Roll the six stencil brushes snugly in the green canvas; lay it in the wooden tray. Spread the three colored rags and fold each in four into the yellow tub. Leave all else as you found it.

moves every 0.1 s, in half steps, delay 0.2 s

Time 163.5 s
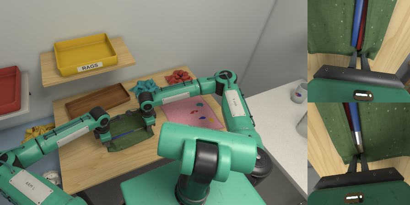C548 R495728408502600495462505592013e585656422 L444727385501600495538495408013e379660322

R500502504 L498502504
R500500502500500500497 L498500504500500500497
R498500504
L500502502
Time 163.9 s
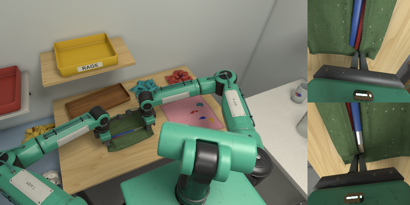C548 R495728408502600495462505592005e585656422 L444727386501600495538495408005e379661322

R500502500
hold
R502502500502500500507 L500502500500500500507
hold
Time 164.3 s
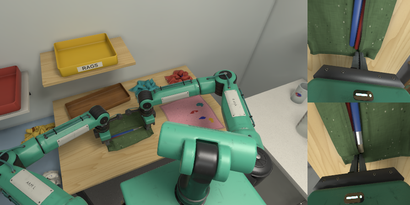C548 R495728409502600495462505592004e585656422 L444727387501600495538495408002e379661323

hold
hold
hold
hold
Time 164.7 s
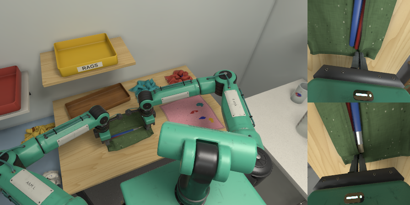C548 R495728409502600495462505592004e585656422 L444727387502600495538495408003e379661323

R502500498 L500500498
R502496498 L500496498
R502492496 L502492496
R502488496 L502488496
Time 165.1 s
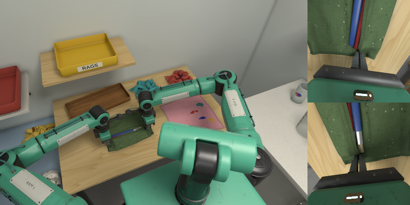C548 R495728409502600495462505592004e585656422 L444727387502600495538495408003e379661323

R504486496 L502486496
R504488496 L504488496
R502490496 L504492498
L502494498
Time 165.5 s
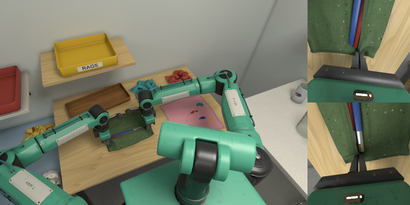C548 R495726409502600496462505592004e585655422 L444725386501600495538495408002e379660322

R502496498
hold
L502498498
hold
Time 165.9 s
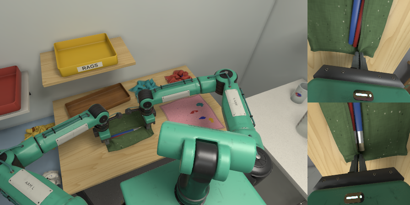C548 R495725408502600496462505592004e585654422 L444724386502600495538495408002e379659322

hold
R500498498500500500510
R500498498500500500508
hold
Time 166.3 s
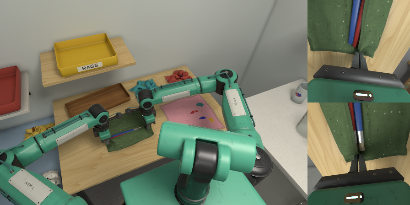C548 R495725408502600496462505592004e585654422 L444724386502600495538495408002e379659322

hold
hold
hold
hold
hold
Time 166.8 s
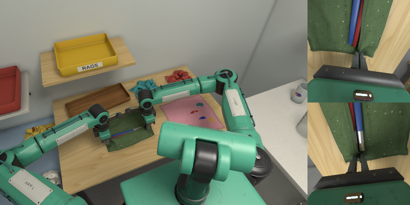C548 R495725408502600496462505592012e585654422 L444724386501600495538495408002e379659322

R502500498
R502502496498502500500
R504504496
hold
R502500496
hold
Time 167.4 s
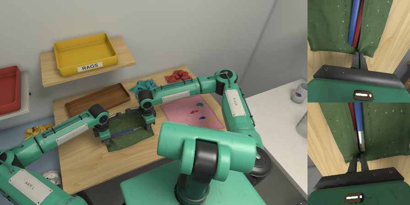C548 R495726408502600495462506592012e585655422 L444724386502600495538495408002e379659322

hold
hold
R502498500500500500497
hold
R502498500500500500497
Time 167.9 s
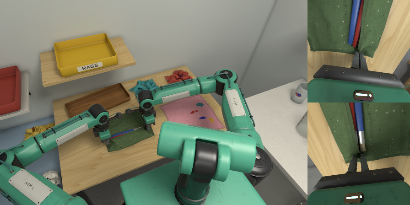C548 R495726408502600495462506592012e585655422 L444724386502600495538495408002e379659322

hold
R500500498500500500497
hold
hold
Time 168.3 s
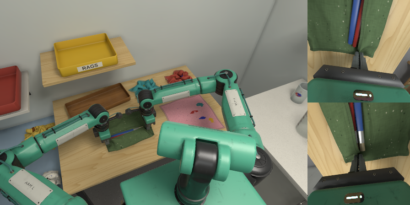C548 R495726408502600494462506592003e585655422 L444724386501600495538495408002e379659322

R502498500502500500507
hold
R502498500500500500500
hold
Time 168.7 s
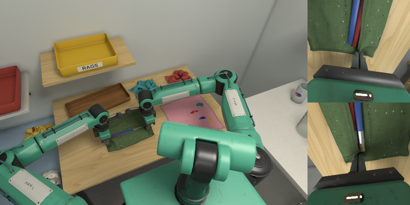C548 R495726408502600495462506592002e585655422 L444724386501600495538495408002e379659322

hold
hold
hold
hold
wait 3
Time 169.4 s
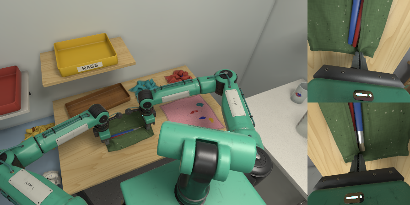C548 R495726408502600495462506592003e585655422 L444724386501600495538495408002e379659322

R502492496500500500504 L502492498500500498504
R502486494 L502486496
R504478490 L504480494
R505474488 L504478492
R505474488502498500500 L504476492
R505476490 L504478494500498500500
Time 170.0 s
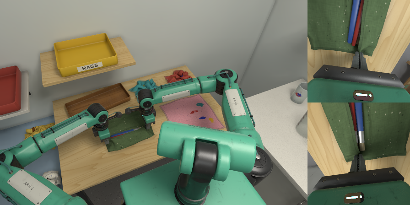C548 R495723407502600495462506592002e585654422 L444722385502600495538495408002e378658321

R504480492 L504482496
R504486494 L504486498
L502492498
R502496498
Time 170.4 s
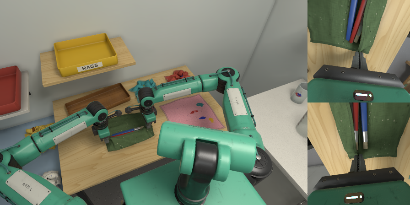C548 R496719405502600496461505592002e586651422 L445718384503600495539495408002e378657321

hold
hold
hold
R502504500
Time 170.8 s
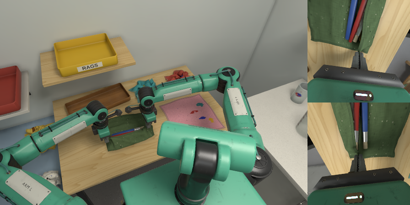C548 R496718405502600495461505592002e586651422 L445717384502600495539494408002e378656321

R502510502
R502514506
R502518508500500502500
R502518508
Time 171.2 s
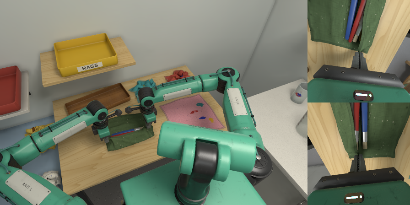C548 R496719405503600495461505592002e586652422 L445717384502600495539494408002e378656321

R502516508
R502512504
R502510502500502500500
hold
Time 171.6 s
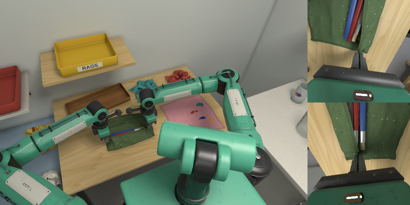C548 R496723407502600495461505592002e587654422 L445717384502600495539494408002e378656321

hold
hold
R502498498500500500527
hold
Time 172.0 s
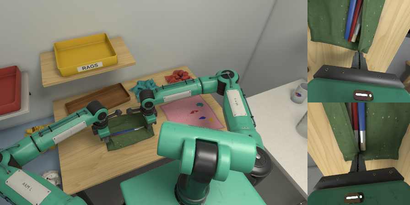C548 R496724408502600495462505592002e587655422 L445717384502600495539494408002e378656321

hold
hold
R500498500
R500496502496500498500
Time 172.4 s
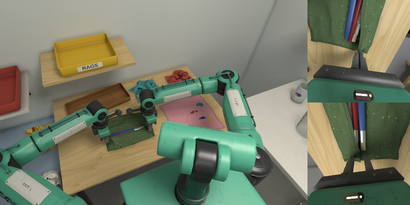C548 R497724408502600495462505592029e587655422 L445717384502600495539494408002e378656321

R500492504492498496500
R500492506490498496500
R500492506490500496500
R500492506492500496500
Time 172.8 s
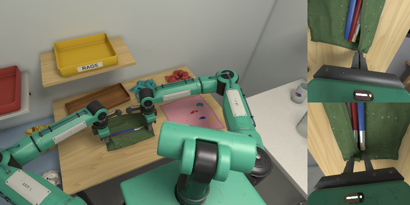C548 R496724408503600492462509592029e586655422 L445717384502600495539494408002e378656321

R500492504492500496500
hold
hold
R500500504
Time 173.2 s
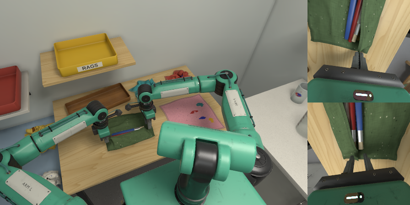C548 R496722410506599485462516591029e585656422 L445717384502600495539494408002e378656321

R493502530508500502500
R489508555518500505500
R488520549522500509500
R493528530520500509500
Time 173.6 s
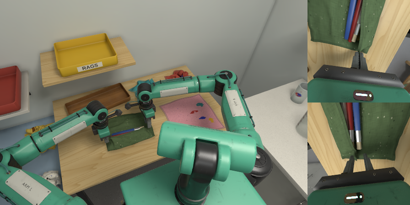C548 R495723413506599486462515591029e585656422 L445717384502600495539495408002e378656321

R499518512
R500506502504500502500
hold
hold
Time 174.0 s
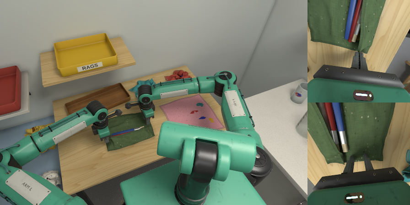C548 R493727421501600499462501592029e585657422 L445717384502600495539494408002e378656321

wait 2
R502500498
hold
R502500498
R502500498
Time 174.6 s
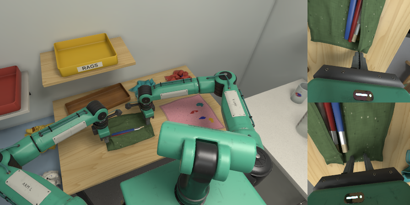C548 R493728421500600500462500592029e585657422 L445717384502600495539494408002e378656321

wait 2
R500498500
R498500504
R494500508
R493500512
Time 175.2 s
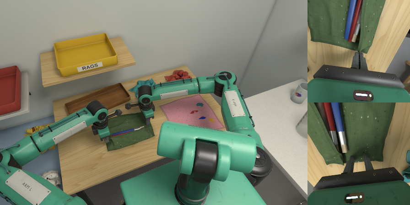C548 R493728421500600500462500592029e585657422 L445717384502600495539494408002e378656321

R493500514
R493500512
R493500512
R493500512
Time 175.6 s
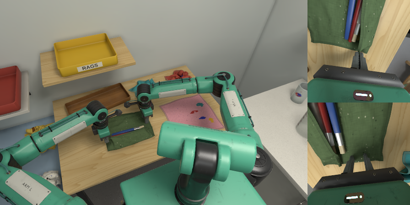C548 R491728424501600500462501592029e583658422 L445717384502600495539494408002e378656321

R493500512
R494500508
hold
hold
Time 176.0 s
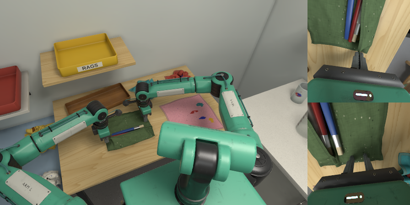C548 R490728426501600499462501592029e581658422 L445717384502600495539494408002e378656321

hold
R502492498 L504490492504500502500
R502484498 L507482484506500502500
R502474498502500502500 L511476473508500504500
R502468496 L514476465508502506500
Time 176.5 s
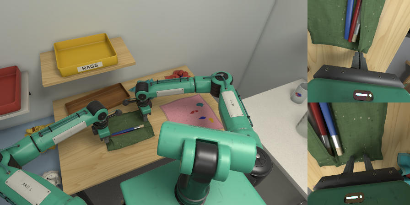C548 R490728426501600499462501592029e581658422 L445716384502600496539496408002e378656320

R504468494 L516480461508502506500
R506468492 L516486459508500504500
R503468488 L516494457508500502500
R501468484 L516500457508500502500
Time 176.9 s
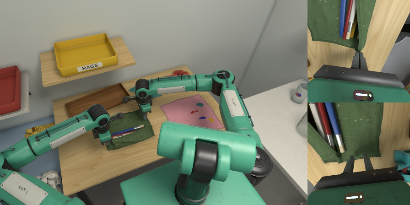C548 R490722426500600500461500592029e582655422 L447712377499600502538503408002e376654317

R501472482 L514510459508500504500
R501474482e496480498 L516518459506500504500
R501476480e498486500 L514522465506500504500e498504492
R501478478e498492500 L511522471e500504496
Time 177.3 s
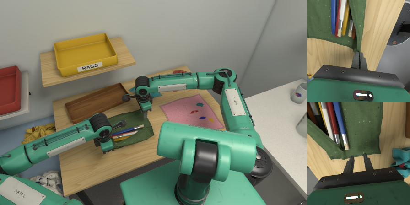C548 R490716423500600500462500592029e583653422 L450712368497600509538509408002e374654313

R503484484 L509518480504500502500
R503492488 L507516486
L504508492
R502496496
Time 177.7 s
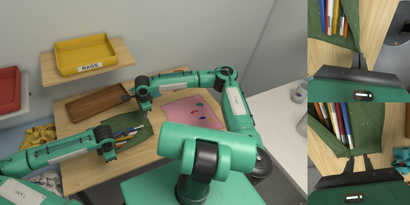C548 R490712419500600500462500592029e583650422 L453717362495599512538513408002e374656312

hold
hold
R483500485500500502494 L502498498504500496500
R462502470498500504500 L502502496506502492500
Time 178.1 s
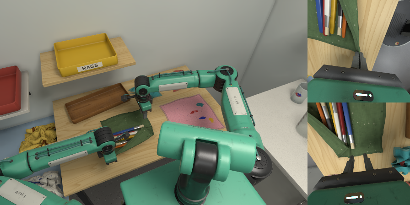C548 R490711418500600500461500592029e583649422 L453719361495599513538514408002e374657312

R445506451496500508494 L502506492505502488500
R439510439496500510500 L504506490507502486500
R441516433496500510494 L505506490507502484500
R451518432496500508500 L505506490507504484500
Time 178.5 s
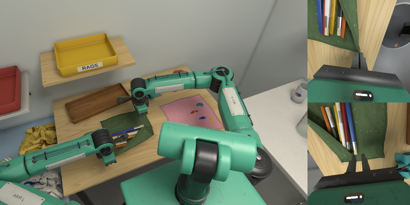C548 R483712413497600499462500592017e577651422 L453719361500599516538514409002e372658307

R461526432496500508497 L506506492507504484500
R471532437496500508500 L506506492507502486500
R481528449496500508500e482522499 L504506494505502490500
R492522464e490510500 L504504496504500494500
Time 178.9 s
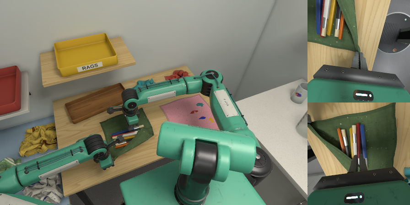C548 R472716399491600497462500592007e567656421 L453721359513597521538515408002e369662297

R499510482e492506498 L504500498502500496500
hold
R502498498500500502503
R502498498500500502503
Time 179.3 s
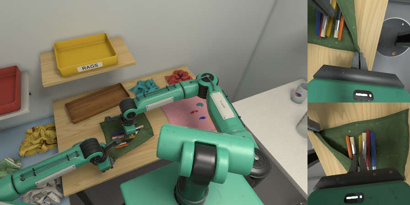C548 R469721391487599495462500592007e564658421 L454722358518595523538515409002e368664292

R504498500500500500503
R504498500500500500497
hold
hold
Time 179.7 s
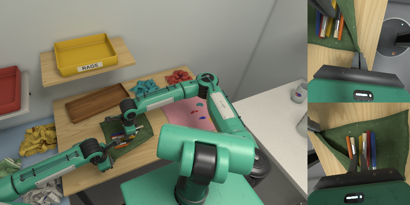C548 R469721390487599495462499592010e564659421 L454722358519595523538515409002e368664292

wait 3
R504500500
hold
L504500500
hold
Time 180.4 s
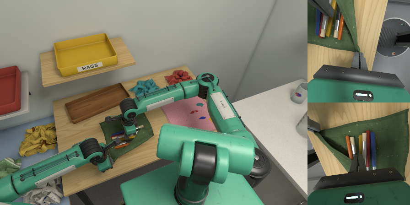C548 R469721391487599495462499592004e565659421 L454722358519595523538515409002e368664292

hold
R502498496
R505498488
R511498479
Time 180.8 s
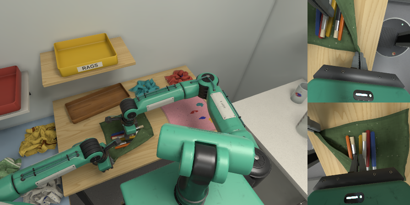C548 R469721391487599495462499592004e565659421 L454723358519595523538515409002e368664292

R515498471498500500500
R516498465
R516500463
R518500465
